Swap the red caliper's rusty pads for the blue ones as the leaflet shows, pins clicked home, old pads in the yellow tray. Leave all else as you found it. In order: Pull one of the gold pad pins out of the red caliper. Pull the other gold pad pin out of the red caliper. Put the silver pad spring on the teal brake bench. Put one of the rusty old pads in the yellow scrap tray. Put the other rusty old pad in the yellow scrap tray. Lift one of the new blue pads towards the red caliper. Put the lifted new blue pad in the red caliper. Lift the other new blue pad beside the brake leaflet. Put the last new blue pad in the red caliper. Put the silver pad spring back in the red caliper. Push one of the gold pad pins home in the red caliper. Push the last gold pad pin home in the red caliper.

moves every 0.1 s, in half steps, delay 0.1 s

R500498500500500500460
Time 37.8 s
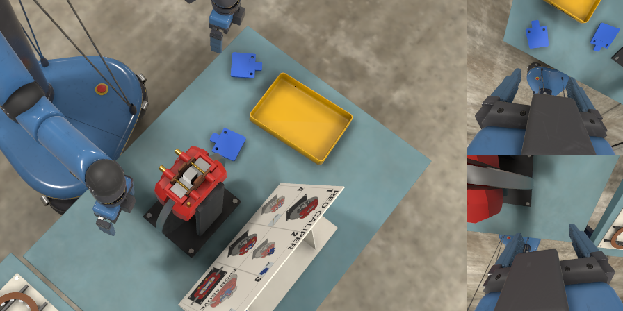C569 R449878359500600500464500407094e396844414 L509877479500600500464500407094e444842519

R503478506495500490460 L512500517
R506446514488500478460 L534498543
R511424529482498469460 L547498558
R517416546483498468460 L550500564
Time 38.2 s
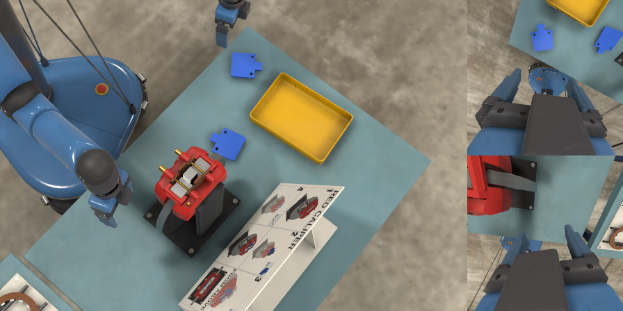C569 R451867362515599492465498406063e392847418 L515877487500600500464500407094e447841522

R523420560485498469467 L537500546
R530426570488498472500 L516500521
R535438577489500476500 L503498503
R539448584491500478500
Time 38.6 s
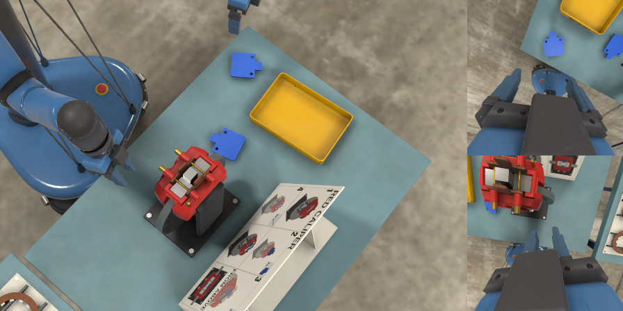C569 R457851377535592482465495407030e389849426 L520877493500600500464500407094e450841524

R541458591494498480500
R544464593495498482500
R545472595495498485500
R545480595497498486500
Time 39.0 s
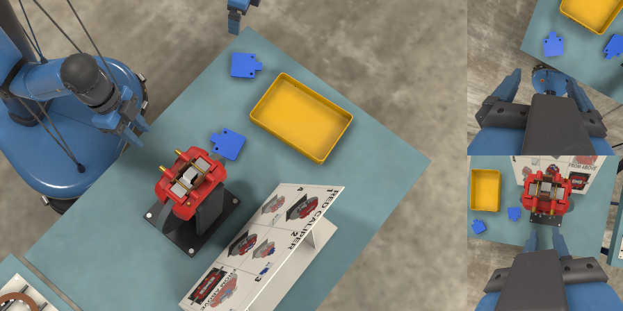C569 R465844395546586478465495407030e388850431 L520877493500600500464500407094e450841524

R545486595498500487500
R548490595500500489500
R548492595500498489500
R548496595500498492500
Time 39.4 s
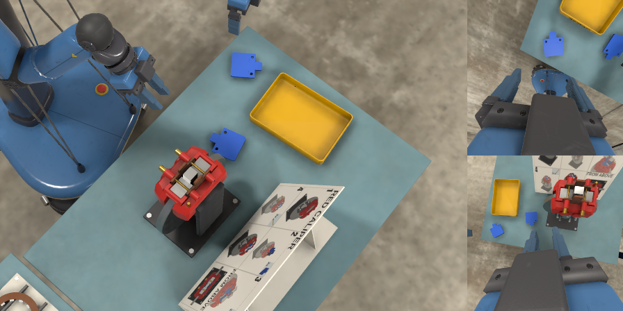C569 R475841416554581477464497407030e388851438 L520877493500600500464500407094e450841524

R547502596501500493500
R547506596501500493500
R548506595501500493500
R548506595501500493500
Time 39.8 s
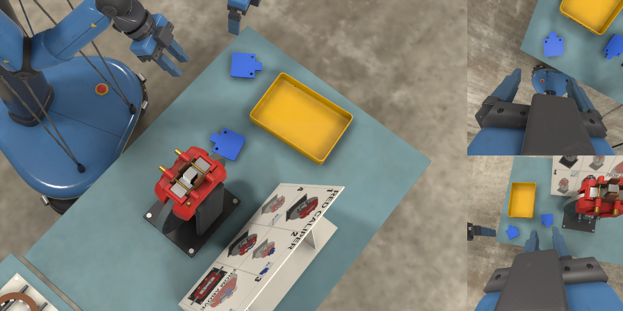C569 R485842437558578477464499407030e392850443 L520877493500600500464500407094e450841524

R535506571
R514502529
R502500504501498499500
hold
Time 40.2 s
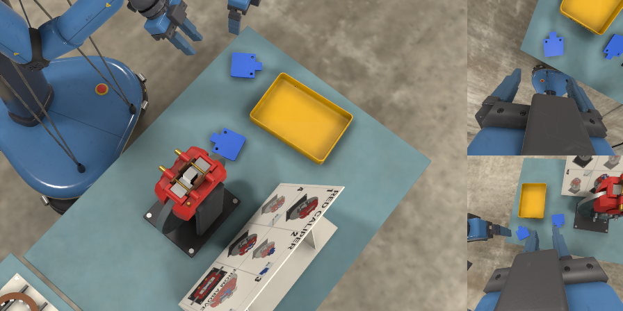C569 R491842449560577477464500407030e397848448 L520877493500600500464500407094e450841524

hold
hold
B501500498
B505498489
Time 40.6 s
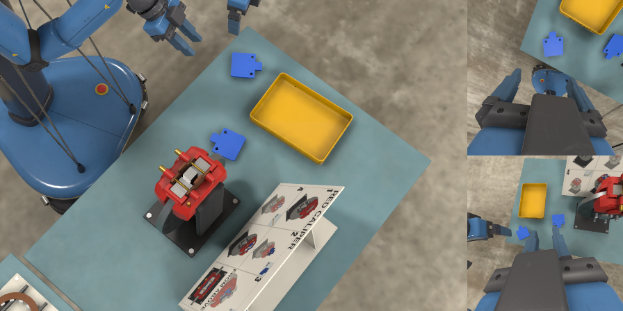C569 R491843449560577477464500407030e396849448 L520877492500600500464500407094e450841523

B512493473
B519489457
B524486445
B527484438
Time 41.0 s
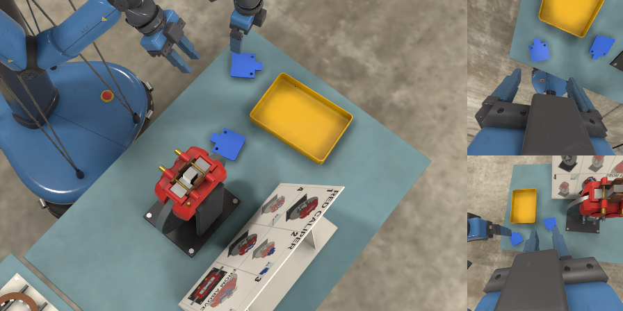C569 R490842433558576471455500410030e395849442 L523877474500600499455500411094e455841513

B528483437
B525486443
B520489453
B513493468
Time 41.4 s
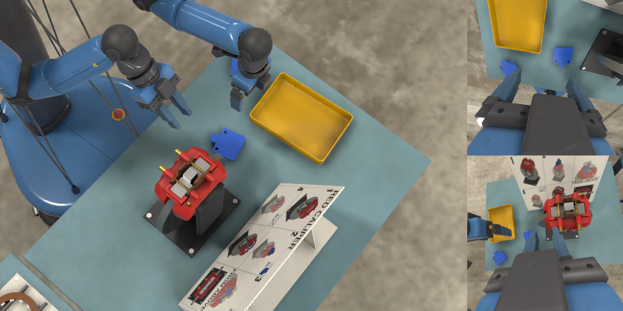C569 R485843399551577462440501420030e393849427 L524878434500600501440500420094e464841486

B506496485
hold
hold
hold
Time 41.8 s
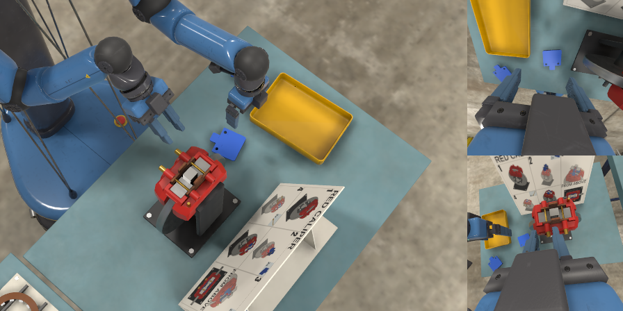C569 R481843393550577460437500423030e391849423 L523877426500600500437500423094e466840478

hold
hold
R500500497
hold
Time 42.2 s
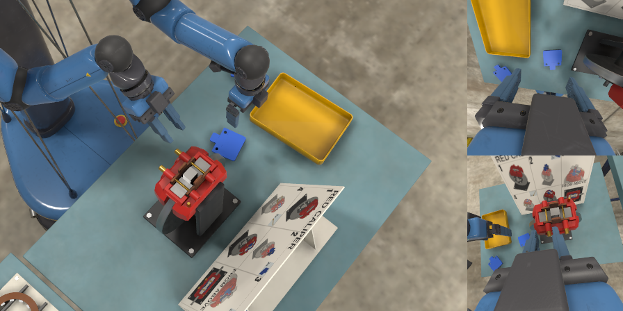C569 R482843394550577460437500423030e391849423 L523877426500600500437500423094e466841478

hold
R500536500
R501574496
R500588492
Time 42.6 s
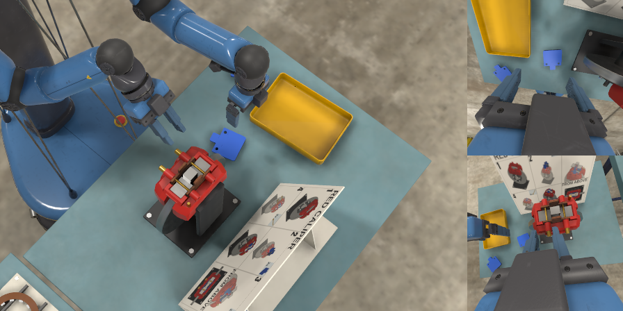C569 R482848394550577459437500422030e389849423 L523877426500600500437500423094e466841478

R498582493
R498564496
R500542500
R500524503
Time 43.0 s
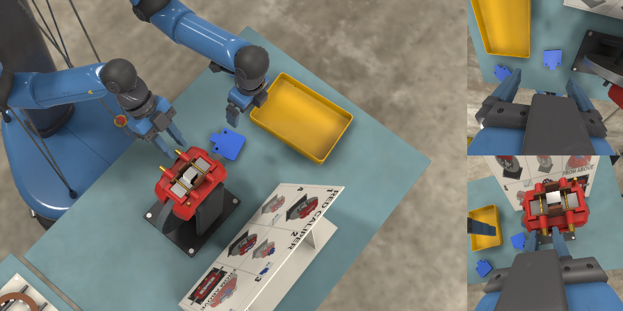C569 R482864392550577460437500423030e380851423 L523877426500600500437500423094e466841478

R500514503
hold
hold
R499500499500500500470
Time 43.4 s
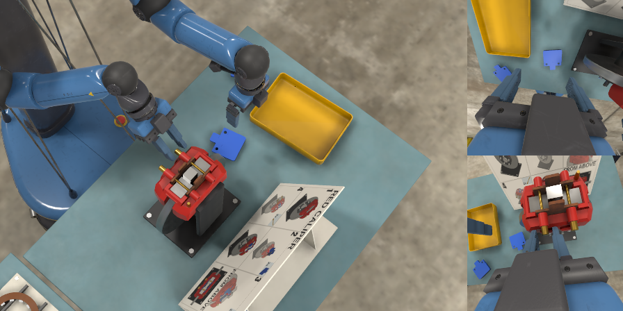C569 R482867393550577459437500423030e379851424 L523877426500600500437500423094e466841478

hold
hold
hold
hold
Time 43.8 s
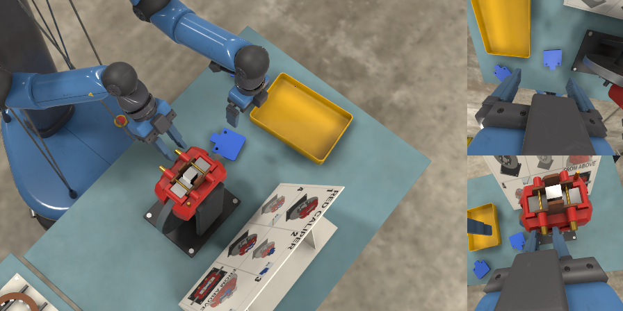C569 R482867392550577459437500423025e379851423 L523877426500600500437500423094e466841478

hold
hold
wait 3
R490498507
R479498516
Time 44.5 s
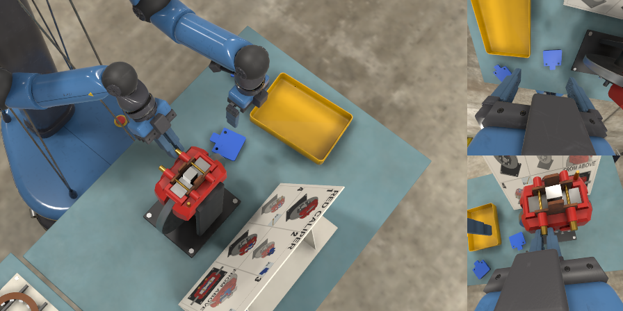C569 R482867392550577459437500423012e379851424 L523877426500600500437500423094e466841478

R461500532
R446500545
R441498548
R445500547499500499500
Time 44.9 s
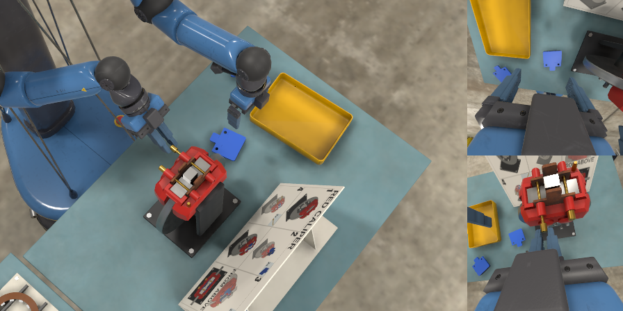C569 R475867398550576459437500423002e370853425 L524878426500600500437500423094e466841478

R463504531494500495500
R485508513494500495500
R499506501
hold
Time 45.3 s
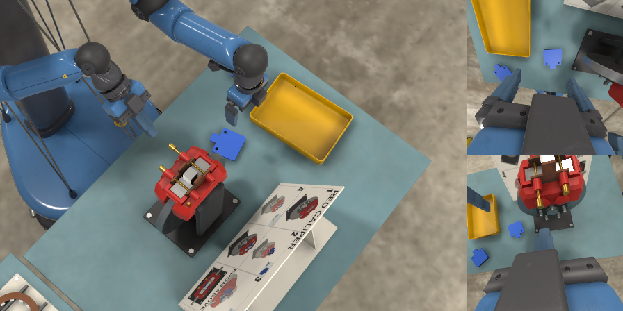C569 R468868404552573457437500423000e363853425 L522877427500600500437500423094e466841478

hold
hold
hold
R499498501500500500528
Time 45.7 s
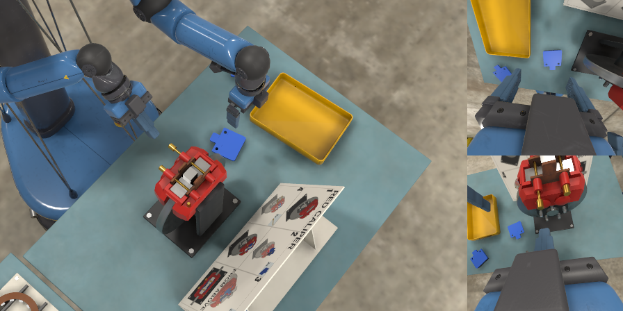C569 R468868404552573457437500423000e362853425 L523877426500600500437500423094e466841478

R500500500
hold
hold
hold
